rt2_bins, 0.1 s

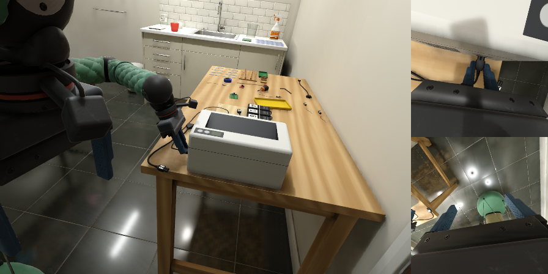R 635 83 282, 0 0 -100, 0 -100 0, 110. L 547 551 52, 42 9 -91, 21 -98 0, 19. Base. Camera 841 -38 493, -30 81 -51, 91 40 9

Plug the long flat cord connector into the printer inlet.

0 128 128 128 128 128 128 0 130 128 128 128 128 128 255 128 128 128
